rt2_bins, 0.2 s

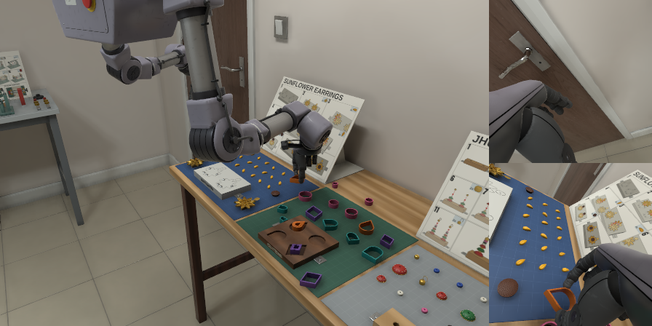R 385 -264 62, 0 0 -100, 71 71 0, 16, tips 15 25 124, 23 70 125, 5 43 69, -11 41 62, -27 38 56. L 592 425 159, 0 0 -100, -100 0 0, 96, tips 15 12 123, 26 -105 124, 5 -106 125, -16 -106 122, -40 -102 103. Base. Camera -482 -837 614, 66 61 -44, 67 -74 -3

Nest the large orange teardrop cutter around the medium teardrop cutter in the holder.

0 115 120 129 128 128 78 251 128 128 128 128 128 128 128 128 128 128 128 128 128 128 128 128 128 128 128 128 128 0 128 128 128 128 128 128 128 128 128 128 128 128 128 128 128 128 128 128
